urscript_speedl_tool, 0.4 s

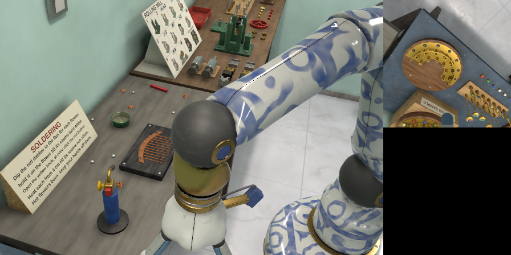R 30 507 321, 0 100 0, -11 0 -99, 142, tips 0 -82 147, 71 41 147, -71 41 147. Base. Camera 821, 4 61 79, 100 -6 0

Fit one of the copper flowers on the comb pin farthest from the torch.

speedl(in_tool([0.000, 0.000, 0.000, 0.00, 0.00, 0.00]), a=5)
rq_move(0)
set_thumb([0.000, 0.000, 0.000])
set_index([0.000, 0.000, 0.000])
set_middle([0.000, 0.000, 0.000])
set_base([0.065, -0.139, -0.070])
